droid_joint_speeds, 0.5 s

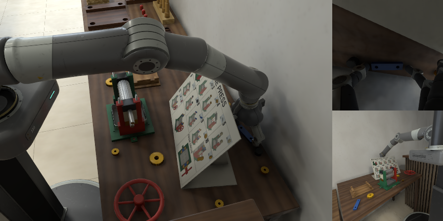R joints -10 79 20 51 -36 48 -103, 786 262 24, 17 11 -98, -49 87 2, 97, tips 0 -62 176, 30 125 157, 0 59 178, -30 125 157. Torso joints 884. Base. Camera 532 -427 845, -6 68 -73, 100 9 0

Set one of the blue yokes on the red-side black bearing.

[0.00, 0.00, 0.00, 0.00, 0.00, 0.00, 0.00, 0.45, 0.000, 0.012, 0.000, 0.000, 0.000, 0.000, 0.000, -0.017, 0.000, 0.000, 0.000, 0.000, 0.000, 0.000, 0.000, 0.000]
